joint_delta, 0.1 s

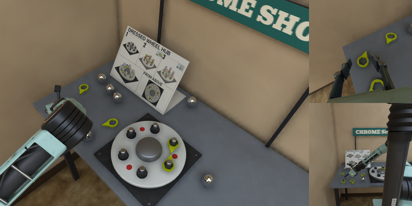R joints 9 60 51 109 3 -1 111, 473 435 58, 15 72 -67, 98 -20 1, 69. Torso joints 396. Base. Camera 236 -403 951, 50 45 -74, 71 -70 6

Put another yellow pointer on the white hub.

R487522491482497495493499 B500500500
